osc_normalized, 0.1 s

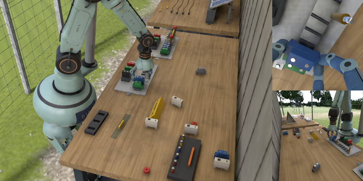R 239 249 45, 0 1 -100, 96 29 0, 34, tips 0 -60 146, 5 5 145, -6 5 145. Base. Camera 926 -810 935, -46 65 -60, 82 57 0

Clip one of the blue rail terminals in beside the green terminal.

[0.001, 0.000, -0.013, 0.000, 0.000, 0.000, 0.53, 0.000, 0.000, 0.000, 0.000, 0.000, 0.000, 0.000, 0.000, 0.000, 0.000, 0.000, 0.000]
